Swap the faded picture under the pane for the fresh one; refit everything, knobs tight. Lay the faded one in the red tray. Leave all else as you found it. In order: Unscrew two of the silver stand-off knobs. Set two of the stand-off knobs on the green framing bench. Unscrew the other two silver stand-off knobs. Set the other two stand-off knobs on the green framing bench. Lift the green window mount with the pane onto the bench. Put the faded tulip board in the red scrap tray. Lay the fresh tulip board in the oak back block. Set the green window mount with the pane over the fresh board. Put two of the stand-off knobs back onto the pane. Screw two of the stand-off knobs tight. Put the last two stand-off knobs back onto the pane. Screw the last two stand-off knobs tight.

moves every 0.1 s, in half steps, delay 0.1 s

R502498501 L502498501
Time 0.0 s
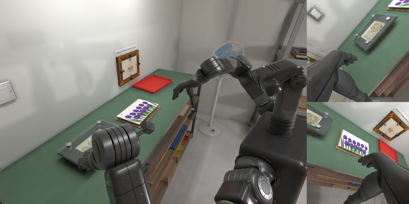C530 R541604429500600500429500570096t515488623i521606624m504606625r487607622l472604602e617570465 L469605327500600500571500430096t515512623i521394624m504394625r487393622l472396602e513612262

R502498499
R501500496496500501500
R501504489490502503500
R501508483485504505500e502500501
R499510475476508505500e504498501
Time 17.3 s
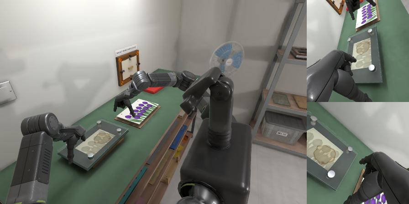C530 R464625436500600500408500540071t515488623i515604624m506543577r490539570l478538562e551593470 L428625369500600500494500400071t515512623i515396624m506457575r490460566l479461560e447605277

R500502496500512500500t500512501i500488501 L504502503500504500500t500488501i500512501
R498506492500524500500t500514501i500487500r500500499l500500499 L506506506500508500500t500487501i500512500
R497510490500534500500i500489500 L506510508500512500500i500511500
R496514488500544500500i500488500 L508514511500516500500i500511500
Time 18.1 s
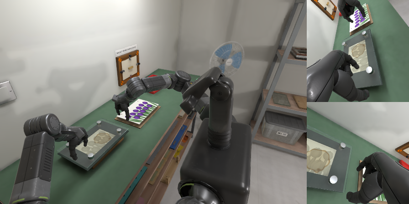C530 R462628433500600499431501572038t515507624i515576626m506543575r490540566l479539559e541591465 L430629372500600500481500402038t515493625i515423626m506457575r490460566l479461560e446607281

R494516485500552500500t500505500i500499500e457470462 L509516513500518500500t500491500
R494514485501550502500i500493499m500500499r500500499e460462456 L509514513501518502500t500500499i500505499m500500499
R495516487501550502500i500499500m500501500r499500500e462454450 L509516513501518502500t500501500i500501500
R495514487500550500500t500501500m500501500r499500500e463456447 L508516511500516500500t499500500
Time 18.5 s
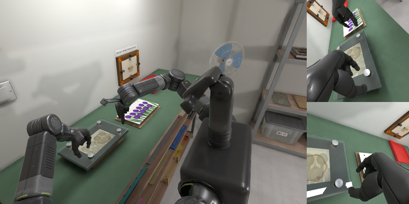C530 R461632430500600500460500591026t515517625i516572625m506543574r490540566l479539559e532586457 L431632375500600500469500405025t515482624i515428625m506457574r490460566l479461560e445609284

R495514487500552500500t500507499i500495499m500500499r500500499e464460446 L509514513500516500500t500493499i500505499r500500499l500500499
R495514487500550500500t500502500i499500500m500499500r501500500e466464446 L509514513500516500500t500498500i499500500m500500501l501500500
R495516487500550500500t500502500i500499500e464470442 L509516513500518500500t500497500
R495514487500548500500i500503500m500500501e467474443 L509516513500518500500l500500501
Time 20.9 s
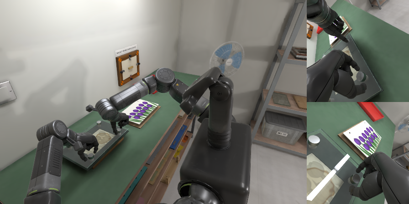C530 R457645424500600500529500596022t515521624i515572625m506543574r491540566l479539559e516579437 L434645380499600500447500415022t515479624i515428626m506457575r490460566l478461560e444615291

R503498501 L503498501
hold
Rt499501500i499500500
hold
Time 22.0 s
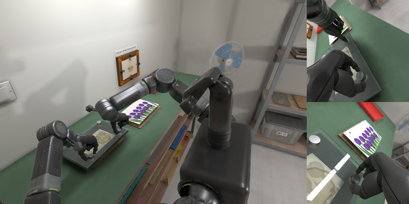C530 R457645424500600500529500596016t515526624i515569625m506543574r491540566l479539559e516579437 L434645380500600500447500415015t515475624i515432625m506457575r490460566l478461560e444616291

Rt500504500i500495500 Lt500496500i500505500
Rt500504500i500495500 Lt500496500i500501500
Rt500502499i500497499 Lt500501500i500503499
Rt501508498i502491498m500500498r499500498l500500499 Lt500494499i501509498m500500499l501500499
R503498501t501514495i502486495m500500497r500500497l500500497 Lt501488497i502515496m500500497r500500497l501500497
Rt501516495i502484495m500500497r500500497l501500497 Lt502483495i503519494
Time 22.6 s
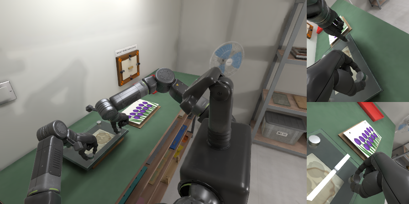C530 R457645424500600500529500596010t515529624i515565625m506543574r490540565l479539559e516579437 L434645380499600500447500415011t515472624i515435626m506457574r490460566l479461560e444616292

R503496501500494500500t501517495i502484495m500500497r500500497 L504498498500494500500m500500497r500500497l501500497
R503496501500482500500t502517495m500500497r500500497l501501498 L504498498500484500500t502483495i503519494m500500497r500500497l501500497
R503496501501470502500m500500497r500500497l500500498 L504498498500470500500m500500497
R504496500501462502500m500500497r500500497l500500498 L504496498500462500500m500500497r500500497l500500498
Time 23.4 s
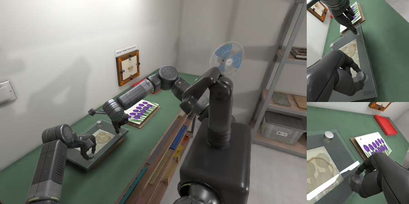C530 R457645424500600500495500600009t517530624i515563625m506544566r491540558l479540553e521577443 L434645380500600500478500402008t512470624i516437626m506457567r490460558l479461553e445615285

R503496501500436500500 L504496498500436500500e504478478
R503496501500428500500m500501498r499501499l500501499 L504498500500428500500t507484495i502518494m500499498r499499499l500499499
R503498501500418500500e555506552 L504498500500416500500
R503498501498408501500 L504498500500406500500
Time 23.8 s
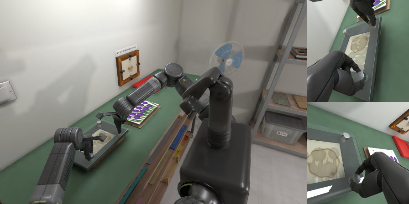C530 R457645424500600500454500589009t517530624i515563625m507544563r490541557l478541551e529577450 L434645380500600500521500402009t513470624i516437626m506456564r490459557l478460552e446612280

R503498501498400501500t499517495r500502499e573522563 L505498502498400501500m500499499r500498499l500499499
R503498501498394501500 L505498502498394501500
R501498502498396501500 L504498503498394501500
R501498502498402501500e546540539 L504498503500402500500
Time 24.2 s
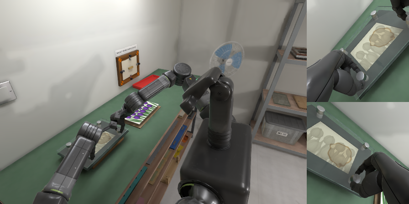C530 R457645424501600500409501541009t517530624i515563625m507545562r490543556l478542551e542580461 L434645379500600499577499436009t515470624i515437626m506455562r490457556l478458551e445607286

R501498502498408501500 L504498503500408500500e499484587
R501498502498410501500 L504498503498410501500e504464584
R500498500498414501500e500570521 L505498504498412501500e513440584
R500496500498412501500t498516495e482598517 L505498504498410501500e523422581
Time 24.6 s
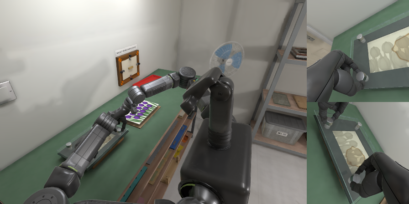C530 R457645424501600501403501478009t517530624i515563625m507545562r490543556l478542551e549588468 L434645379501600500600499496010t515471624i515437626m506455562r490457556l478458550e444603300

R501498502497404499500e463602504 L502498504498404501500e533414587
R501498502497404499500 L502498504500404500500e539420586
R500498500497414499500 L501498502500414500500e542434573
R499496498497434499500t499509497i502491497 L501496502500432500500t503490498i501509498e534456559
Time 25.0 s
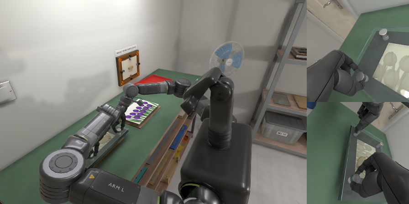C530 R457645424500600501434500425009t516530624i515563625m507545562r490543556l478542551e544605469 L434645380500600500584500555010t514471624i515437626m506455562r490457556l478458550e450588316

R501496497499460498500t500501500i500499500 L499496503500460500500t500499500i500501500e522476536
R501496497499480498500t500499500i500501500 L498496501500482500500t500501500i500499500
Rt500498500i500501500 Lt501502500i500499500e507492508
R503498496499512498500t499498500i500501500 L502498499499512498500t502502500i500499500e508482498
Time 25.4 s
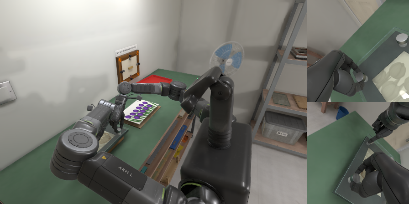C530 R457645425500600500461500408011t517529624i515566626m507545562r490543556l478542551e538607466 L434645380500600500562500579012t512472624i515435626m506455562r490457556l478458550e454581323

R503498496500542500500t499497500i500502500 L502498499499542498500t501502500i500498500
R503496496500570500500t499495500i500505500m500499504r500499502l500499501 L504496498500570500500t501504500i500494499m500500502r500501502l500501501
R503496496500588500500t499496500m500498507r500498506l501498505e552448520 L503498496502588499500t501503500m500503505r500502506l501502505e488482436
R502496495500594500500i500502500m500498507r500499505l500499504e547410507 L503498496502592499500m500500507r500501504l501501504e484494424
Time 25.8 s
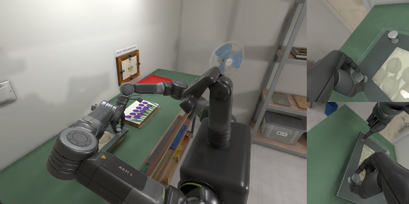C530 R457645425500600500440500420016t516525624i515568626m507544563r490543556l478541551e542606469 L434645380500600499579500562017t514475624i515432626m506455563r490457556l478459551e455578319

R501498497500592500500m500500506r500499503l500499503e531406495 L500498496500590500500t501500500i500499500m500500506r500503504l500500504
R501500497500588500500t499500500m500501505r500498504l500500502 L501498497500586500500i500501500m500500506r500502504l500501504
R499498498500586500500m500500502 L499498498500586500500m500500502l501501504
R501498497500588500500m500500502l501500502e482442471 L502498499502588499500m500500502r500500502
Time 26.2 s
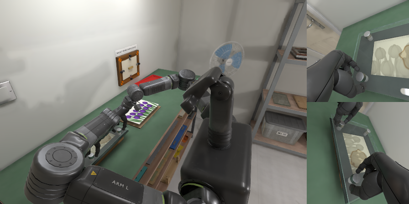C530 R457645425500600500405500470019t516523624i515571626m507543572r490540562l478540556e549590468 L434645380500600499600500504019t515477624i515429625m507456571r490461562l478460556e452577305

R501498497500592500500r500500502 L501498497502590499500m500500502r500500502
R501498497500596500500l500500502e455448454 L501498497502594499500r500499501l500500501
R501498497500596500500r500501501 L501498497500594500500r500499501
R500498500500598500500 L502498499500596500500e496536443
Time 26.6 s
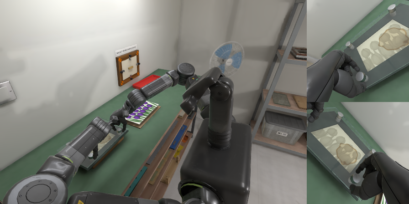C530 R457645424500600500405501530019t515523624i515570626m507543574r490539565l479540558e544579462 L434645380501600499584499445019t515477624i515430625m507456573r490460565l479461559e450583288

R500498500501596502500e434474440 L502498499502594499500
R502498499500592500500l501499501 L500496500503590501500
R501496497500588500500 L500496500503588501500e486560491
R504500498499592498500 L502500499500592500500e480586509
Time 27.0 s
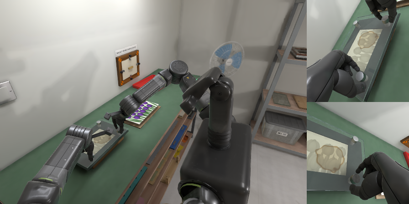C530 R457645424499600500442500581019t515523624i515570626m507543574r490540566l478539559e532574451 L434645380500600499535499406019t515477624i515430625m507456574r490460566l479461560e449590279

R502498499500594500500i500499500 L503500501500596500500e478602530
R502498499500592500500t500505500i500494500 L503498501500594500500t500495500i500504500
R502498499500586500500e449516448 L503498501500588500500
R503498501500562500500t500505500i500494500 L503496501501564502500t500495500i500504500
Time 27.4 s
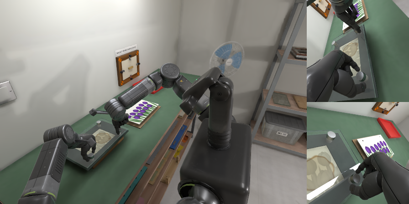C530 R457645424500600500494500600018t515524624i515570626m507543574r490540566l479539560e521575440 L434645380500600500481500402018t515477624i515430625m507456574r490460566l479461560e445606284

R504498500500530500500t500504500i500499499 L504496500501532502500t500496500i500504500
Rt500504500i500500499 Lt500496500i500505500
R504498498500500500500t500500499i500496499 Lt500501500i500501500
Rt500506498i501489498m500500499r500500499l500500499 Lt501494498i501507498l500500499
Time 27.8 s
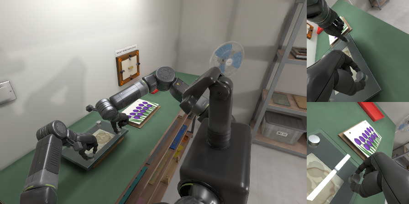C530 R457645424500600500529500596011t515529625i515566626m507543574r490540566l479539560e517576436 L434645380500600500447500415011t515471624i515434626m507456574r490460566l479461560e444608290

R503498501500492500500t501512496i502483495m500500497r500500497l500500497 L503498501500494500500t501488496i502513496m500500497r500500497l501500497
R503496501500466500500t501515495i503481494m500500497l501500497 L503498501500468500500t502484495i503517495
R502496499500440500500t501515496i503483495m500500497r500500497 L502498499500438500500i502515495m500500497r500500497l501499497
R502496499498418501500t501514496m500500497r500500497l501501497e544484544 L504496498500416500500m500500497r500500497l501500498
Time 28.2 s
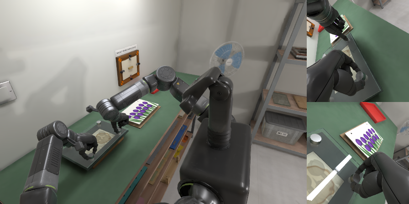C530 R457645424500600500521500598008t515530624i515564625m507543572r490540563l479539557e518576437 L434645380500600500454500411008t515469624i515436625m507456571r490460563l479461557e444608288

R502496499498408501500m500500497 L502496499500408500500m500500497l500500498e511458458
R502496499499406503500m500500497r500500497l500500498 L503496501501406502500m500500497r500500497l500500498
R502496499501406502500m500500497r500500497l500500498 L503496501501406502500
R502496499500406500500e563510562 L503496501500406500500t502490498i502510498m500500497r500499497l500499498e504454507
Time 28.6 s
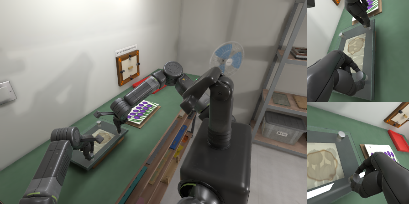C530 R457645424500600500463500593008t515531624i515564625m507543568r490540560l479540554e528573447 L434645380500600499512499401008t515469624i515436625m507456568r490460560l479460554e446601279

R502496499500404500500m500500497r500501498l500501498 L503496501500404500500t502489497i502511497m500500497l500499498
R502496499498402501500e565526558 L502496499500400500500t502487496i502513496m500500497
R502496499498402501500 L501496502500400500500t503486496m500499498r499499499l500499499
R502496499498404501500m500501499r499501499l500501499 L500496500500402500500t503485496i502514496l500499499e500466575
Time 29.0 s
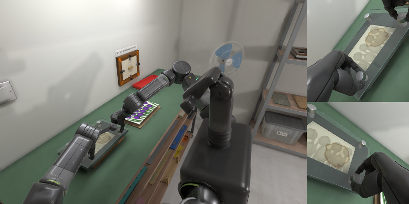C530 R457645424500600500414500551008t515530624i515564625m507543564r491541557l479540552e540577459 L434645380500600499569500428008t514469624i516436625m507456564r490459557l479459552e447593283

R501496497498408501500 L500496500500406500500r500499499
R501496497500410500500 L502496499500410500500t503484495r500499499
R501498497500414500500m500501499r500502499 L502498499500414500500
R501496497500416500500e498574522 L502496499498414501500e507492585
